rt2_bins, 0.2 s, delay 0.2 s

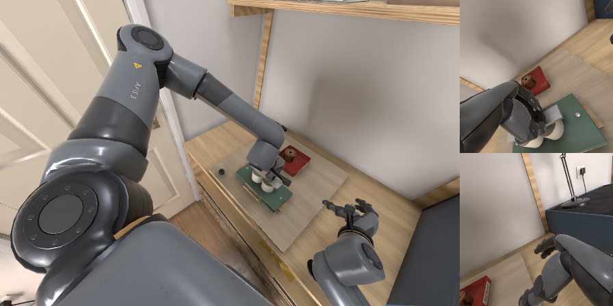R 492 -145 169, 70 41 -58, 50 -87 0, 85, tips 17 -4 124, 28 97 125, 6 97 124, -13 40 67. L 498 94 128, -1 2 -100, -99 15 1, 20, tips 17 -28 123, 25 -65 125, 6 -64 124, -14 -43 56. Base. Camera 117 44 640, 57 37 -73, 55 -84 0

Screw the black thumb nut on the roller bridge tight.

0 128 128 128 128 128 128 30 128 128 128 128 128 128 128 128 128 128 128 128 128 128 128 128 129 126 242 127 131 130 128 127 129 128 127 129 128 128 128 128 128 128
